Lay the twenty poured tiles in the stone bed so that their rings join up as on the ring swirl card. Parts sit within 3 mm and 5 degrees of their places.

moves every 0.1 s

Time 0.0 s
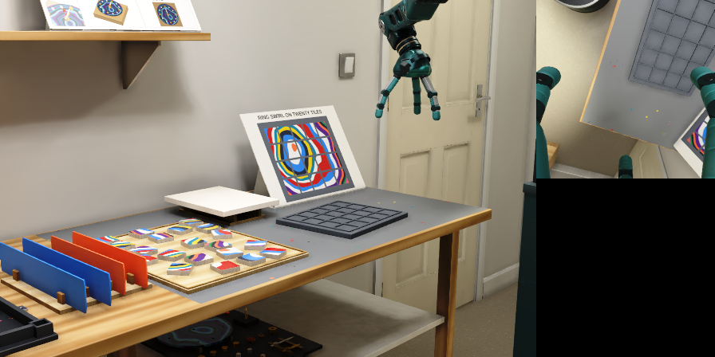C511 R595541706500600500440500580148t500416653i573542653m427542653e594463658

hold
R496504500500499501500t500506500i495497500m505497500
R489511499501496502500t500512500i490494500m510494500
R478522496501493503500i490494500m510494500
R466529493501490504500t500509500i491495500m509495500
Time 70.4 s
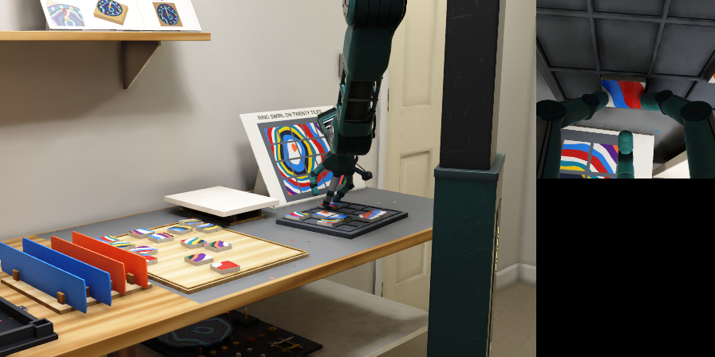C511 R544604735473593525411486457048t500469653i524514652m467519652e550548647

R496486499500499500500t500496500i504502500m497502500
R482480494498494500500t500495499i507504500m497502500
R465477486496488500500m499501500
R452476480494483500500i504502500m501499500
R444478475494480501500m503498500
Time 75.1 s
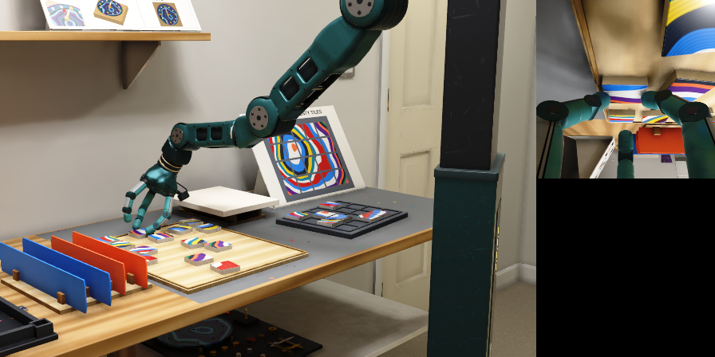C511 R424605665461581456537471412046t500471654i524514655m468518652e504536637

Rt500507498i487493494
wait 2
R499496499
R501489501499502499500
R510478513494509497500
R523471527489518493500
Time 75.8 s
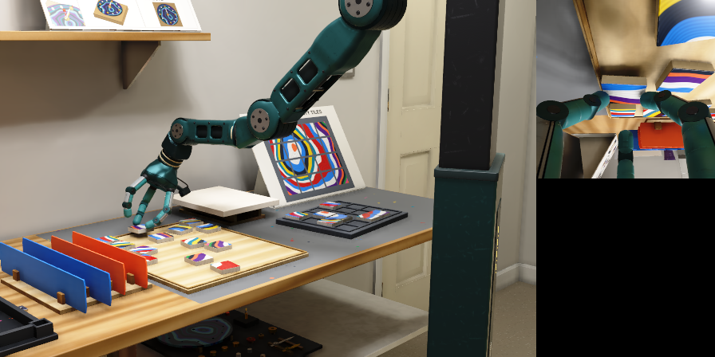C511 R425602666461581456535469411046t500471654i524514654m468518652e506538637

R533468538486527490500
R539470543485534488500
R544476545486537487500
R546481545488539486500
R548487543491540485500
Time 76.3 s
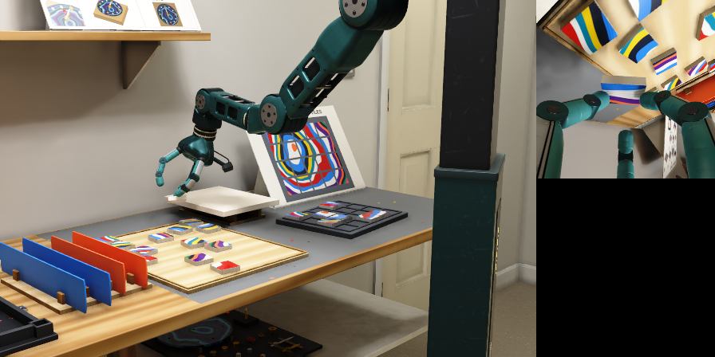C511 R445587689452580464471446421045t500471654i523513654m468518652e512535647

R550490542493540483500
R554494540495540482500
R555496538498539482500
R557499536502538483500
R557499535505537484500
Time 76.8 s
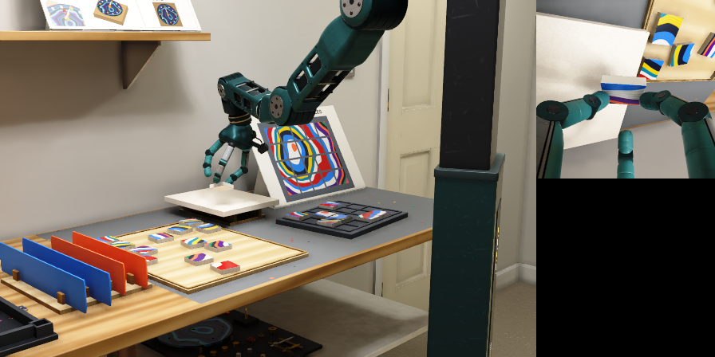C511 R473584710460591492415460466045t500471654i523513654m468518652e517532654

R558500532507535486500
R558501531510533487500
R560503529512531488500
R560503527514530489500
R561504524514530491500
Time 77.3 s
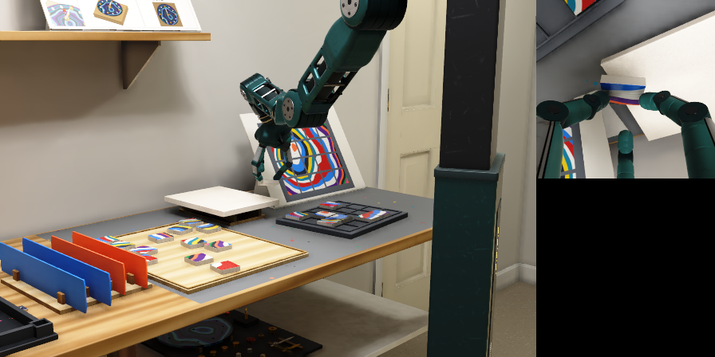C511 R504585727486595526403481517045t500471654i523513654m468518652e525534657

R562504522514531493500
R563505518514531494500
R564506515513531494500
R564508511511531495500
R563512507510531497500
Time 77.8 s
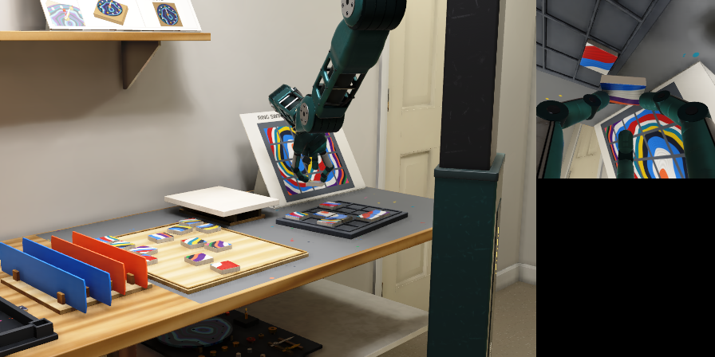C511 R538588737517586547424481562045t500470654i523513654m468518652e535537658

R561518504509529499500
R556521501508525501500
R544519499506519502500
R529515497503512502500
R514508498501506501500
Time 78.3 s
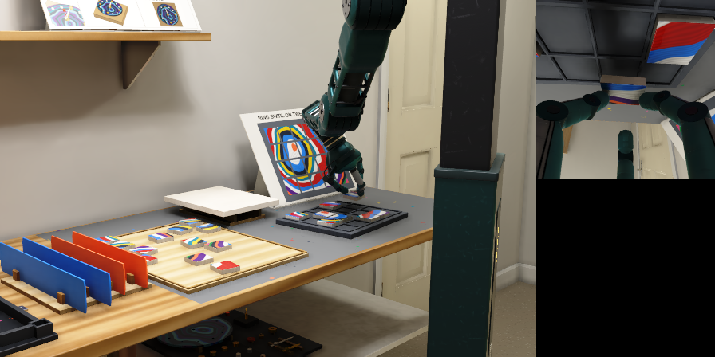C511 R564598738535581547455471584045t500470654i523513654m468518652e545536661

hold
hold
hold
hold
R498504501497498500500
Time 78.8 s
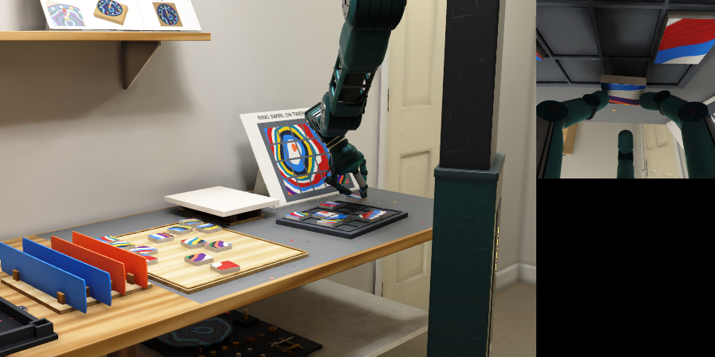C511 R565598738536581546456471585045t500470654i523513654m468518652e546536662

R497508502494496499500
R497510502495496500500
R498510500
R500508499500500500500
R500505499
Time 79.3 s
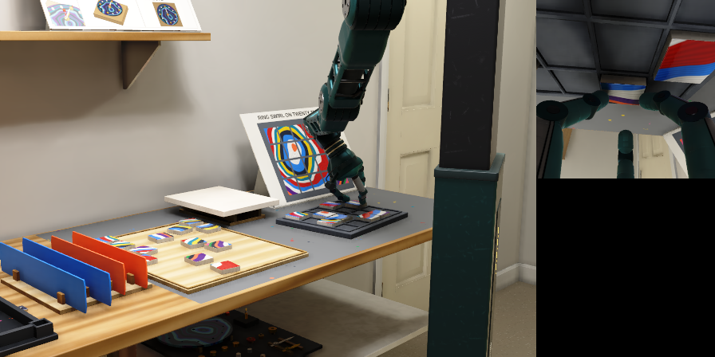C511 R565603738534583543452476585046t500470654i523513654m468518652e545531666

R500502500
hold
hold
Rt500502499i501500499
Rt500501500
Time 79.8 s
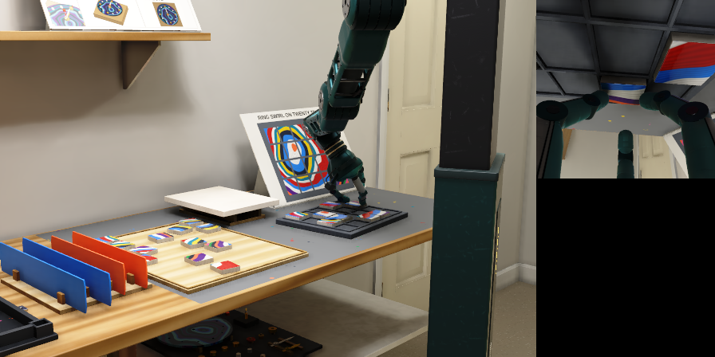C511 R565604738534583543452476585046t500470654i523514653m468518652e545530666

Rt500499500i501500500
R500499500t500498500m499501500
R500495500t500497500i501501501m498501500
R497490501t500492499i509505499m493504500
R484482504500497499500t500494499i508505499m494503500
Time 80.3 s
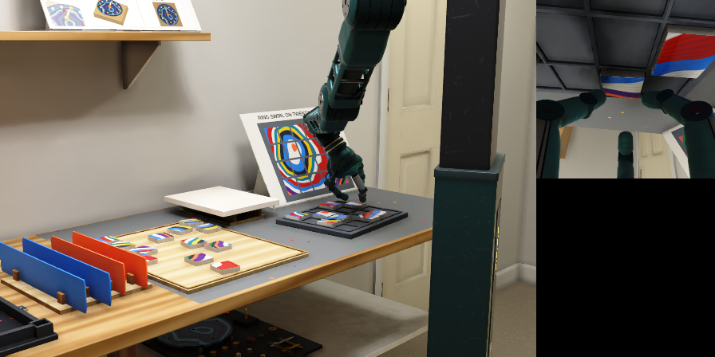C511 R564601739534583543452476584055t500464654i528516653m465520652e545531666

R467476507500494498500m497502500
R451476507500490498500t500500499m501500500
R440479505501488498500m503499500
R435485500501486498500m504498501
R434491496500485499500m504498500
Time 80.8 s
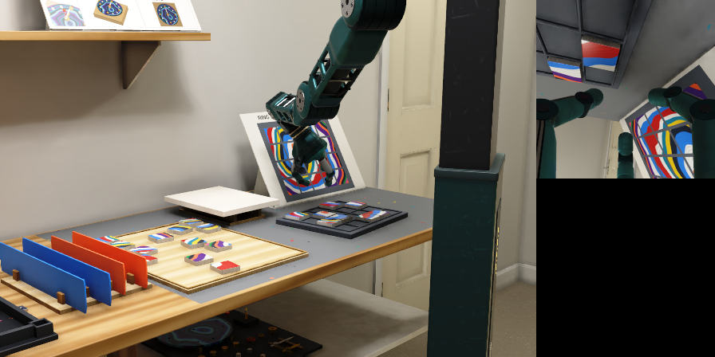C511 R535590741528582550435477573059t500463652i532519653m465520653e532530664

R434495491499484499500i499500500m504498500
R435496486499484499500
R437498480498485500500
R438499477497485500500
R439499474497485500500
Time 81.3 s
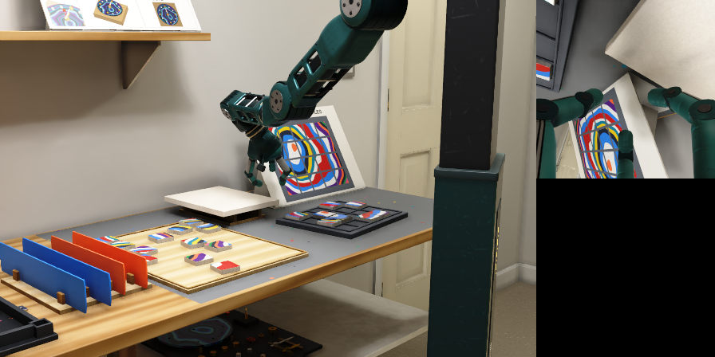C511 R501589731514584553417481553057t500463652i532518653m468518652e517529657

R440499471497485501500
R442500468497485501500
R443500465496485501500
R445500463496485502500
R446500460496485502500
